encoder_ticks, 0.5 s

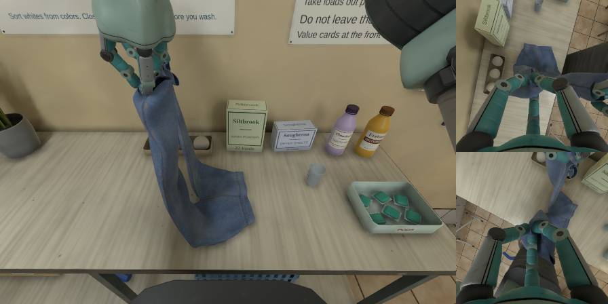R joints 125 0 -79 82 -107 106 -32, 441 142 1304, 29 26 -92, -3 -96 -28, 2, tips 0 -11 145, 9 1 147, -6 4 147. L joints 118 28 -88 57 -94 119 -136, 575 141 1304, 3 -48 -88, -71 -62 32, 2, tips 0 5 146, 2 -8 146, -14 -3 144. Torso joints 407. Base. Head 0 42. Camera 111 2 1448, 74 0 -67, 0 -100 0
3467,2047,1144,2980,833,3254,1689,2,0,-11,145,9,1,147,-6,4,147,3388,2368,1043,2701,980,3406,495,2,0,5,146,2,-8,146,-14,-3,144,407,0,0,2048,2049,2525

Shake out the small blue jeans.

3430,2010,1149,2970,804,3237,1713,39,0,16,127,-28,-16,113,30,-18,111,3375,2390,1015,2705,971,3422,454,36,0,-24,124,-29,16,113,18,10,120,407,0,0,2048,2049,2525
